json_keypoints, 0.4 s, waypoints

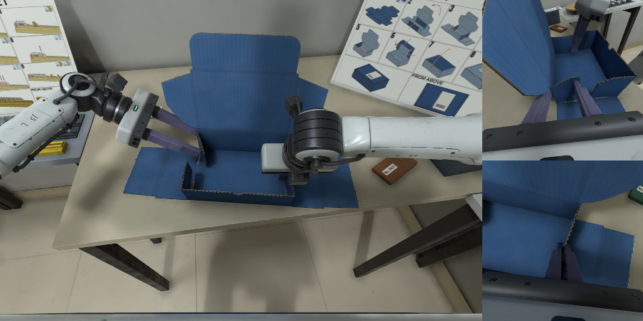R 452 -104 819, 37 -1 -93, 0 -100 1, 6. L 522 107 856, -6 -85 -52, -100 7 0, 50. Base. Head 0 54. Camera 143 0 1298, 59 0 -81, 0 -100 0
{"right": {"points": [407.4, -103.0, 930.1, 451.6, -91.2, 818.5, 451.6, -117.1, 818.7]}, "left": {"points": [529.1, 209.5, 919.0, 486.6, 110.0, 856.3, 556.7, 105.0, 856.1]}, "base": [0.0, 0.0, 0.000], "head": [-0.001, 0.941]}

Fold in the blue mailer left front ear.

{"right": {"points": [407.4, -103.3, 928.2, 451.5, -78.1, 816.5, 451.7, -129.8, 816.9]}, "left": {"points": [529.6, 208.8, 917.8, 487.0, 109.3, 855.2, 557.0, 104.3, 855.0]}}
